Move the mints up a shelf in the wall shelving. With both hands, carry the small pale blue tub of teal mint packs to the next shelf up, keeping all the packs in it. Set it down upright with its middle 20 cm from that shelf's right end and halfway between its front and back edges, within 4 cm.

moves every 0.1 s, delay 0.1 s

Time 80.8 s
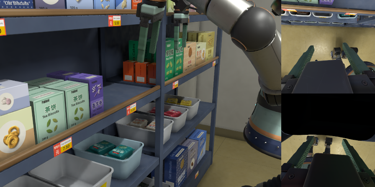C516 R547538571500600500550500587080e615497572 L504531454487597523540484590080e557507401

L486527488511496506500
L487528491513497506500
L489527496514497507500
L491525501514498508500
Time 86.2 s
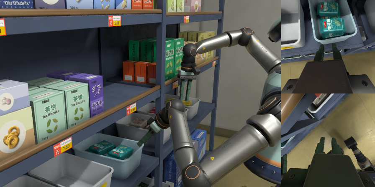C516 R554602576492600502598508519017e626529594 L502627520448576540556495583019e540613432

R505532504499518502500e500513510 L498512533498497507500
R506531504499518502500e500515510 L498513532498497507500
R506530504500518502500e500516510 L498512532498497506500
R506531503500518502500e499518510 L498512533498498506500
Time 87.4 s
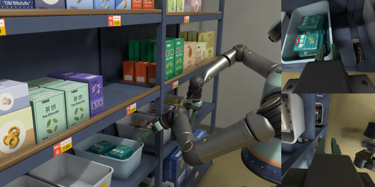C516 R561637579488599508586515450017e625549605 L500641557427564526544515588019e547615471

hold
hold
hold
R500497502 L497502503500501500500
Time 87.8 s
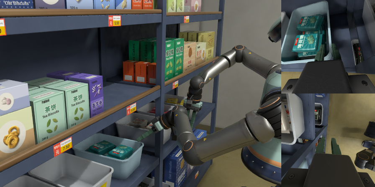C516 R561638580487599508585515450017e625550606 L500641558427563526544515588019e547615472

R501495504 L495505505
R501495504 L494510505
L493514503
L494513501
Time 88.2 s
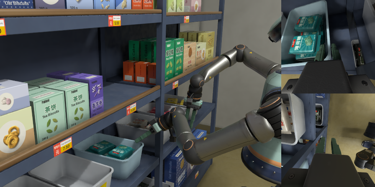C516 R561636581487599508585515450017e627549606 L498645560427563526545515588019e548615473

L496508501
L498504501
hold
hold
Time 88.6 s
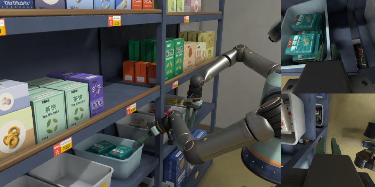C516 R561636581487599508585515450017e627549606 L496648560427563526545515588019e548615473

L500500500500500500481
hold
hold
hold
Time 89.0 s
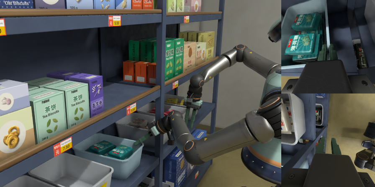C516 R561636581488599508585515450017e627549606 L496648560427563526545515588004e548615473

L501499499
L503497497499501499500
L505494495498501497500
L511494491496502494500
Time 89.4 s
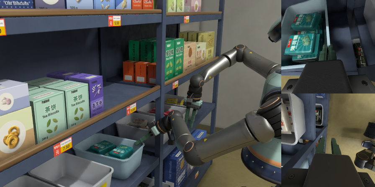C516 R561636581488599508585515450017e627549606 L497647559429564527546514588003e548616472

L517497487493503492500
L522500482491504488500
L525501478490504485500
L527501475490505485500e494498489
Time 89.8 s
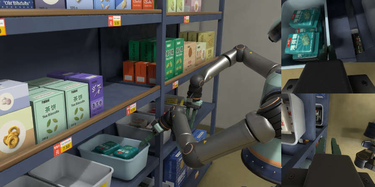C516 R561636581488599508585515450017e627549606 L505646553440576524552515584003e546616469

L526502475489506486500
L524502474489508486500
L522503473488509487500
L520503473488510488500
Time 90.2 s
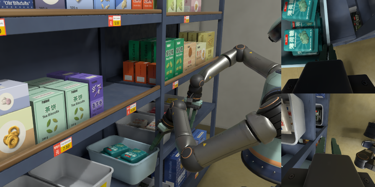C516 R561636581488599508585515450017e627549606 L515647542458589518563514576003e544616463

L519502472489511489500
L517502471490512492500
L517502469491514494500e491495477
L517501467494515496500e489492468
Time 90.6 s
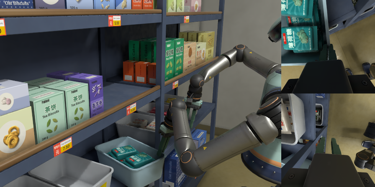C516 R561636581488599508585515450017e627549606 L523648530473596511578514561003e543616457

L516500465496517498500e492494461
L514501466497518500500
L510501469498518500500
L505500474499517500500
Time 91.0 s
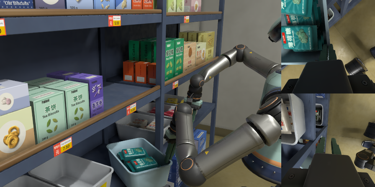C516 R561636581487599508585515450017e627549606 L529648515478597515591515539003e539614441

R499500499 L502500477498517500500
R495501493 L497500481498518501500
R489502485 L494500484498518501500
R483503476 L491499487498517501500
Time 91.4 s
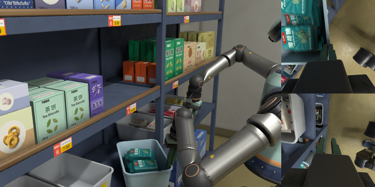C516 R560637579488599508585515450017e625549605 L529648506483597520598514513003e540611427

R479504470 L490499489498517501500
R477505465 L487499491499518501500
R475505462e468504474 L485499492499518501500
R474505461e469504471 L481499495500518502500
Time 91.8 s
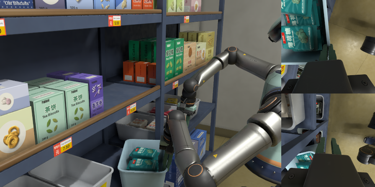C516 R550638565488599508585514450017e614551598 L525648501489597522598514486003e540607419

R473504461e471506470 L477500497500518502500
R475504464e474508471 L474501499500518501500e498498502
R479504469e480507474 L473501500500517501500
R484504476499500501500 L477501501500514501500
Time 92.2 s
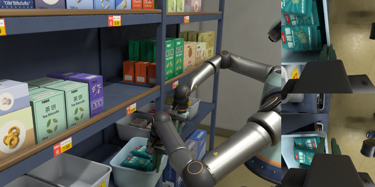C516 R539640550488599508585514450017e600554585 L515648501496597525591514461003e539604418

R488502482 L482500501499510502500
R493501491 L490500501499505502500
R498500497
hold
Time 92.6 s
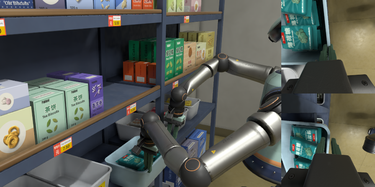C516 R535641543488599507585514450017e595556578 L508649501498597525585515450003e537604421

hold
R498506498 L500500499
R497513496500499500500
R497517497
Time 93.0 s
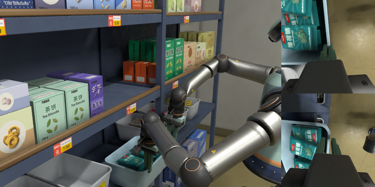C516 R534643543487599507585515450017e595557578 L508649501498597525585515450003e537604421

R498516499
R498512500
R499509500
hold
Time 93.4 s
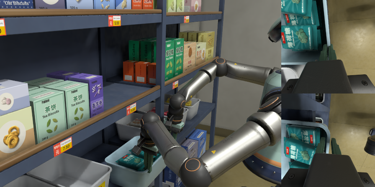C516 R533649542487599507586514451017e593561576 L508649501498597525585515450003e537604421

L500499500500501501500
R500500500500500500483
hold
L500500500500500500500
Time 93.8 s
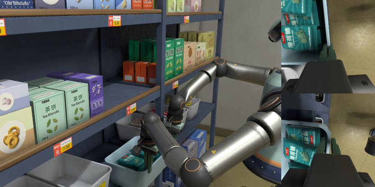C516 R533650542487599507586514451011e593562576 L508649501498597525585515449003e537604421

hold
hold
hold
R501496500 L500496500
R502493499 L501492499
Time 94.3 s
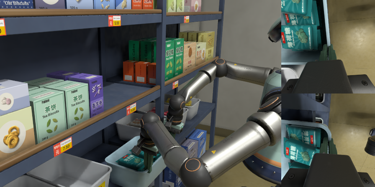C516 R533650542488599507586514451003e593562576 L508649501498597525585515449003e537604421

R504489498 L503488498
R507486495501501501500 L506486496501501500500
R512480490 L511480491
R517474486 L517474487
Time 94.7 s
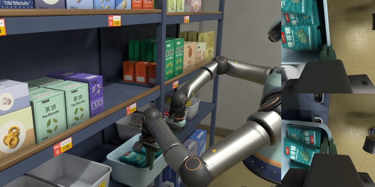C516 R536645540488599507585514450003e594559577 L510644499499597525585514449003e537602420

R523467482 L523467483
R527462478 L528462480
R529459476 L530459477
R528458476e512469496 L530458478
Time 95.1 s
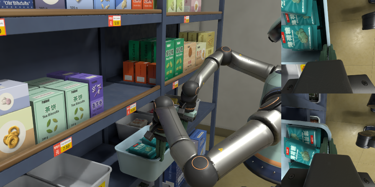C516 R546630532487599508585515450003e597548578 L521629491498597525584515449003e538597412

R525457477e512470494 L527456480
R521454479e512473494 L522454482e501475487
R514451483e512476493 L515451486e498468490
R507447486e512477492 L509446488e497464494
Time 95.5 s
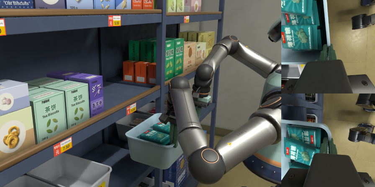C516 R556611523487599508585515450003e603536576 L531610482498597525584515448003e539588404

R501446489499499500500e510481492 L503445492e495465500
R497446491e509482490 L499446494e495466504
R496449493e505490493 L497449496e497468504
R496455494e506487489 L497455497502500500500e499471503
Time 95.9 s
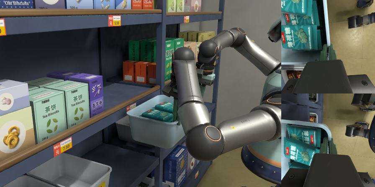C516 R557588519488599508585514450003e607527572 L532587477498597524584514448003e537572404

R496464495 L497464498e501477501
R497474495 L499474498e502483500
R498487497 L499487500e501491501
Le501497499
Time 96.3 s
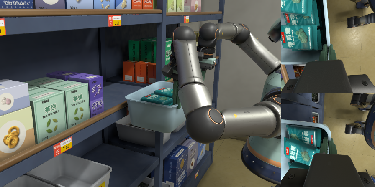C516 R556575518488599508585514450003e609522567 L531574476498597524585515449003e537561406

L500499502
hold
R499499499
R499495499e500496501 L500495502e500496499
R499487498e500488501 L500487502e500489499
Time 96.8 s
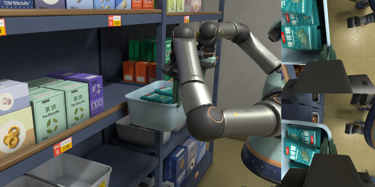C516 R556574518488599508585514450003e609522567 L531573476498597524584515449003e537561406

R499480498e501481501 L500479501e500481499
R499474498e501478500 L500474501e500478501
R499473499e501478500 L500473502e499478502
R499476499e501478501 L500476502e500479500
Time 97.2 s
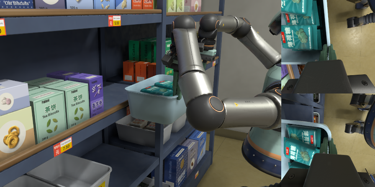C516 R556566518488599508585514450003e609515567 L531565476498597524584515448003e537553406

R499479499e501479501 L501478502e501479499
R499480499e500480501 L500480502e501480498
R499484499e500481502 L500484502e501483497
R499491499e499486502 L500491502e502489496
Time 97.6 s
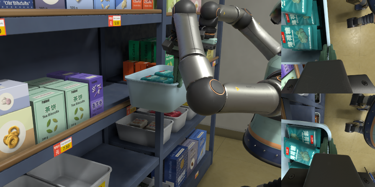C516 R556557518488599508585514450003e609505567 L531556476498597524584515448003e537544407

hold
hold
hold
R499499498
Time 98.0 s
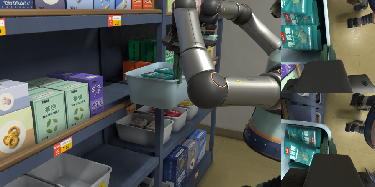C516 R556555518488599508585514450003e609502567 L531554476498597524584515449003e537541406

hold
Re494508504
Re486519508
R499500499e482526509
Re481529507
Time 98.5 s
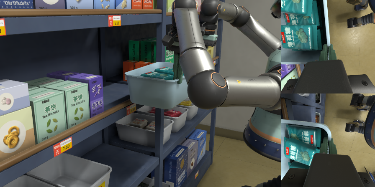C516 R556554518488599508585515450003e606506569 L531553476498597524584515448003e537541406

Re480531504
R500501498499500500500e481531501
Re482531498
R497501500e484529495 L498500503
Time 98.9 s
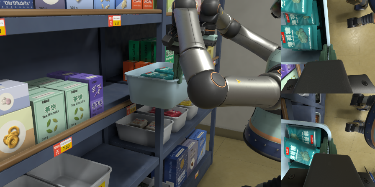C516 R556554518488599508585515450003e599518571 L531553476498597524584514448003e537541406

R488501506500499501500e491518497 L490500508e499498502
R478501512501500502500e497507498 L479499514502500501500e497494505
R467500518501500503500 L468498520503500503500e496491510
R459501522502500504500 L460499524504500504500e493492516
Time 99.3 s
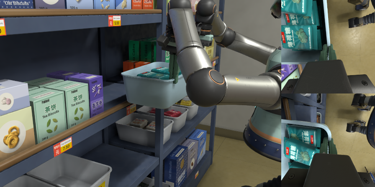C516 R551554520487599508585515450003e594526570 L526554479498597524584515448003e536539408

R454501526502500504500 L454499527504500504500e490493523
R452501527502500504500 L451499529504500504500e489496527
R453501527502500505500 L453499528504499504500e490498527
R454501526502500505500 L454500527504499504500e491497528
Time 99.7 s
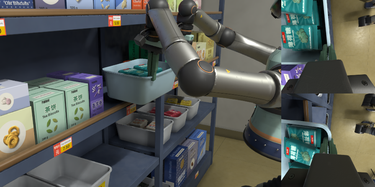C516 R533554531483598510585520450003e593526566 L508554489494596527583520448003e532536417

R459502523502500504500 L458500524503499504500e493496527
R464502520502500504500 L463501520e495496526
R473503516 L472503515502499503500
R481506512 L480506511
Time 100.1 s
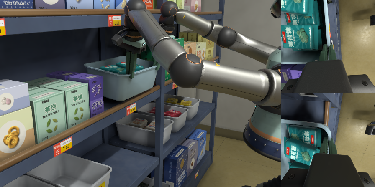C516 R515555541479597512583524451003e591525554 L490554500491595529583524449003e529534430

R488511508 L487511507
R493515505 L493514503
R497514503 L497513501
R499511501 L499510500501499501500
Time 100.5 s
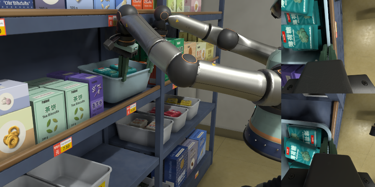C516 R510559544478597513583526451003e589527547 L485559504489595531582526449003e528536434

R500508501 L499507500
R500505501500500500520 L499504500500500500520
hold
R500503501
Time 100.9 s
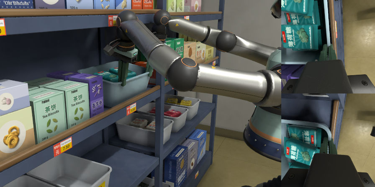C516 R510562545478597513583526451005e589529550 L484562504489594531582526450006e528538433

hold
R500498500500500500506 L500499501501499501510
R501489499 L500493505502499506500
R504480499500500500516 L500489510503498512509
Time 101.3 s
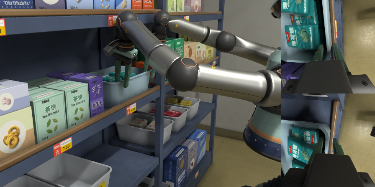C516 R509563545478597513583526451029e589529551 L484562504489594531583527450031e528538433

R512477499 L505490517504498513500
R519479501500500500518 L509495524504499512500
R526484503 L512497526504499512500
R531490503e513495544 L513498524504499512500e500498500
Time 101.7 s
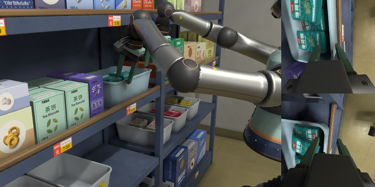C516 R514554545477597513583526451053e591524555 L486558511471589536577544454040e528538430

R535494503e518490543 L514499524504498512500
R535495504e521485536 L516500527504498512503
R533495503e522484528 L512502526504499511500
R525496502e518486519 L498503520502499506500
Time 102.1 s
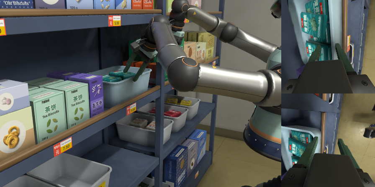C516 R529550546477596514583527451055e598520572 L493558522455580540569560459040e528537432

R516497501e513489511 L483503515
R507499500e506494504 L474502515
R502500500 L470501517
L470500516
